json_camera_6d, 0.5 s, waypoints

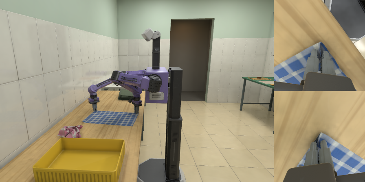R -417 184 1746, 3 96 26, 82 -18 54, 7. L -4 201 1671, -3 96 28, 58 24 -78, 9. Base. Camera 616, -1 -97 -24
{"right": {"position": [-0.417, 0.184, 1.746], "rotation": [-0.572, -0.196, 0.797, 0.820, -0.178, 0.545], "gripper": 0.007}, "left": {"position": [-0.004, 0.201, 1.671], "rotation": [0.817, -0.141, 0.559, 0.576, 0.242, -0.781], "gripper": 0.009}, "base": [0.000, 0.000, 0.000]}

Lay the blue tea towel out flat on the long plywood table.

{"right": {"position": [-0.421, 0.184, 1.744], "rotation": [-0.572, -0.196, 0.796, 0.819, -0.178, 0.545], "gripper": 0.004}, "left": {"position": [-0.001, 0.200, 1.669], "rotation": [0.817, -0.140, 0.560, 0.576, 0.242, -0.780], "gripper": 0.000}, "base": [0.000, 0.000, 0.000]}
